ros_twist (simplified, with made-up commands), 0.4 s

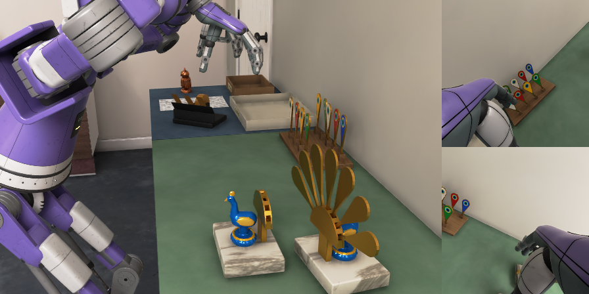R 448 -115 1164, -1 -1 -100, 100 3 -1, 96, tips 15 -10 124, 21 103 125, 4 104 125, -12 104 122. L 380 275 1125, 0 0 -100, -100 0 0, 96, tips 15 10 124, 24 -100 125, 6 -104 125, -10 -40 67. Base. Camera 542 -1119 1371, -11 93 -36, 99 11 -2

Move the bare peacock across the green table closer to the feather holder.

right_twist: {linear: {x: -0.005, y: -0.115, z: -0.118}, angular: {x: -0.34, y: 0.28, z: 1.03}}
right_gripper: {position: 0.072}
right_thumb: {thumb_x: 0.001, thumb_y: 0.019, thumb_z: 0.001}
right_index: {index_x: 0.000, index_y: -0.014, index_z: 0.001}
right_middle: {middle_x: 0.000, middle_y: -0.010, middle_z: 0.000}
right_ring: {ring_x: 0.000, ring_y: -0.023, ring_z: 0.000}
left_twist: {linear: {x: 0.000, y: 0.000, z: 0.000}, angular: {x: 0.00, y: 0.00, z: 0.00}}
left_gripper: {position: 0.060}
left_thumb: {thumb_x: 0.001, thumb_y: -0.039, thumb_z: 0.001}
left_index: {index_x: 0.000, index_y: 0.036, index_z: 0.001}
left_middle: {middle_x: 0.000, middle_y: 0.038, middle_z: 0.000}
left_ring: {ring_x: 0.000, ring_y: 0.000, ring_z: 0.000}
cmd_vel: {linear: {x: 0.000, y: 0.000}, angular: {z: 0.000}}
